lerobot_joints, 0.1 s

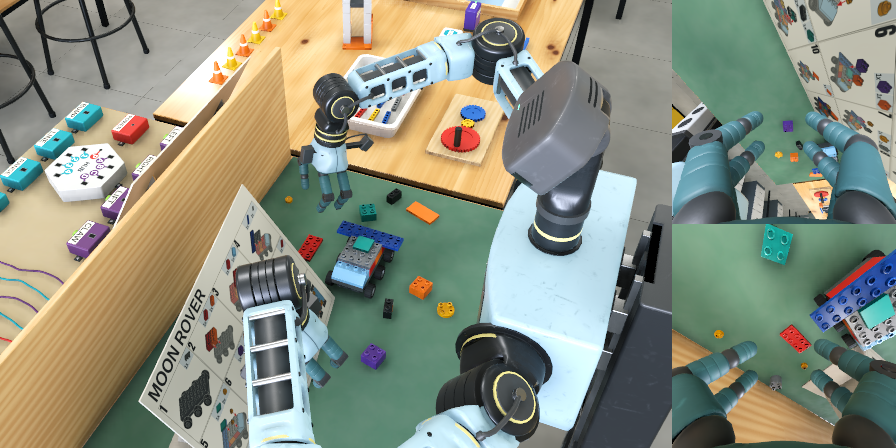R joints 110 56 -111 104 -79 73 87, 499 -223 1007, 11 15 -98, -74 67 2, 53, tips 19 -33 118, 19 37 122, -19 36 122, -19 -36 122. L joints 123 70 -104 131 -59 86 41, 332 183 1095, -8 -25 -97, 95 -32 1, 43, tips 19 30 131, 19 -29 131, -19 -30 131, -19 30 131. Torso joints 717. Base. Camera 39 718 1973, 29 -64 -71, -92 -39 -3
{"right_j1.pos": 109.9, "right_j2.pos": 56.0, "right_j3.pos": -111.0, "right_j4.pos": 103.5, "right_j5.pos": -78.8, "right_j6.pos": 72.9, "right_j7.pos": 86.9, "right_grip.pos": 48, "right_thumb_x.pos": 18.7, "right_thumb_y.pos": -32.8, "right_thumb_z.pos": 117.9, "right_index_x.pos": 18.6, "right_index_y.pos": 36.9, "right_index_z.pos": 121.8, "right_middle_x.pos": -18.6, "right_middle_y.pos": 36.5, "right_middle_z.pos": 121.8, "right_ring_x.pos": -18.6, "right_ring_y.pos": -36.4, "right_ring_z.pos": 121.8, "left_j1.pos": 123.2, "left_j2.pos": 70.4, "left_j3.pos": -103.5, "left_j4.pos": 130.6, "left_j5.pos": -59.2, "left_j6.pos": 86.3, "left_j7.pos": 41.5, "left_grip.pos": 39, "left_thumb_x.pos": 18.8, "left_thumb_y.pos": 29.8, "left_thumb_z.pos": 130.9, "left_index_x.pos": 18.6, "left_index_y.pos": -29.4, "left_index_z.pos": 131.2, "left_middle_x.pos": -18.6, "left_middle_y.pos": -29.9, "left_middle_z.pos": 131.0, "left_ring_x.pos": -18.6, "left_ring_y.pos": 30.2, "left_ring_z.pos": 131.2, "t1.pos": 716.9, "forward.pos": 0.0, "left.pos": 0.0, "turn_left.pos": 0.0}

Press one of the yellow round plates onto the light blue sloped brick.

{"right_j1.pos": 107.4, "right_j2.pos": 48.9, "right_j3.pos": -113.2, "right_j4.pos": 89.4, "right_j5.pos": -78.8, "right_j6.pos": 74.5, "right_j7.pos": 97.1, "right_grip.pos": 31, "right_thumb_x.pos": 18.7, "right_thumb_y.pos": -23.8, "right_thumb_z.pos": 108.9, "right_index_x.pos": 18.6, "right_index_y.pos": 25.9, "right_index_z.pos": 109.8, "right_middle_x.pos": -18.6, "right_middle_y.pos": 25.5, "right_middle_z.pos": 109.8, "right_ring_x.pos": -18.6, "right_ring_y.pos": -25.4, "right_ring_z.pos": 109.8, "left_j1.pos": 123.2, "left_j2.pos": 70.4, "left_j3.pos": -103.6, "left_j4.pos": 130.6, "left_j5.pos": -59.2, "left_j6.pos": 86.2, "left_j7.pos": 41.4, "left_grip.pos": 39, "left_thumb_x.pos": 18.8, "left_thumb_y.pos": 30.0, "left_thumb_z.pos": 130.9, "left_index_x.pos": 18.6, "left_index_y.pos": -29.2, "left_index_z.pos": 131.1, "left_middle_x.pos": -18.6, "left_middle_y.pos": -29.3, "left_middle_z.pos": 131.1, "left_ring_x.pos": -18.6, "left_ring_y.pos": 30.5, "left_ring_z.pos": 131.3, "t1.pos": 717.4, "forward.pos": 0.0, "left.pos": 0.0, "turn_left.pos": 0.0}
